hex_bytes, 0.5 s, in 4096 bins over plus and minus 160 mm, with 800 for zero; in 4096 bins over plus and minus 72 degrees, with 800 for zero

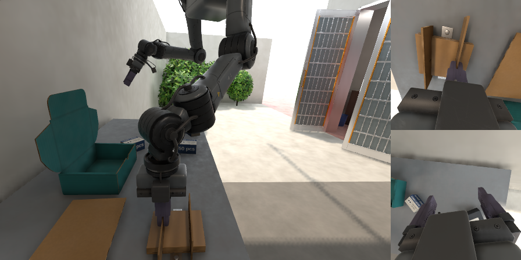R -361 87 1000, -49 85 -20, -37 0 93, 94. L -56 316 320, 1 100 0, -100 1 -8, 2. Base. Camera 362, 1 32 95, 100 -5 0

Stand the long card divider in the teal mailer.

8008008008008008000007F483061F800800800FFF800800800
